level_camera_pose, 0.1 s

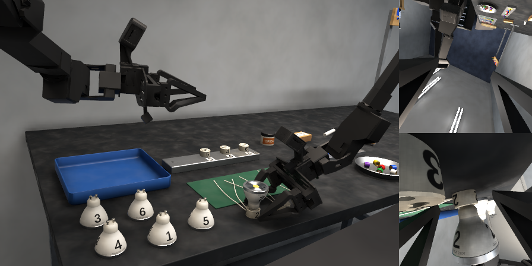R 132 328 609, -82 54 -21, 26 1 -97, 66. L -2 110 627, 96 6 28, -28 -1 96, 66. Camera 347, 2 29 96, 100 -6 0
R533582402418554479526501403066 L499527407596506528472499596066

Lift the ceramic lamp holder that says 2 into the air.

R532582402418553478526500403066
